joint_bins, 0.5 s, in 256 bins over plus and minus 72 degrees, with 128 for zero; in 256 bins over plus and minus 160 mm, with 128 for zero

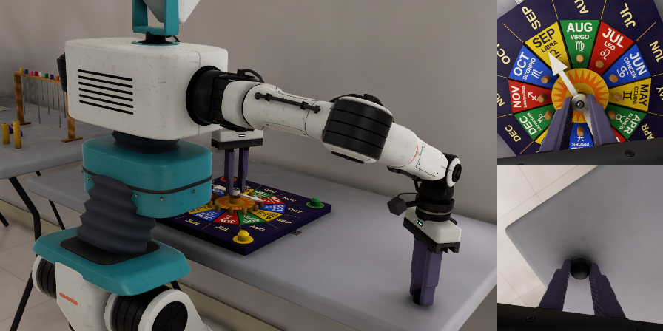R joints 80 110 -102 107 -93 68 -143, 238 -572 18, 0 0 -100, 64 76 0, 31. L joints 98 12 -107 108 93 -73 -18, 352 -1 70, 0 0 -100, -92 38 0, 25. Torso joints 294. Base. Camera -773 -906 573, 76 58 -29, 62 -79 4

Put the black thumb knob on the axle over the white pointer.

128 128 128 128 128 128 128 0 127 128 127 128 126 129 128 0 128 128 128 128
